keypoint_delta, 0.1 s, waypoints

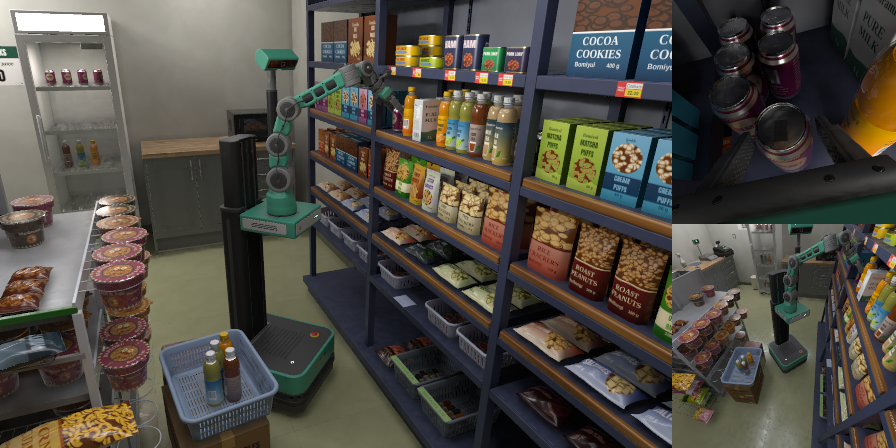R 290 257 2155, 66 71 24, 35 -1 -94, 80. Camera 1698, 0 35 94, 100 -1 0

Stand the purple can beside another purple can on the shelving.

R450500481501500498499500498
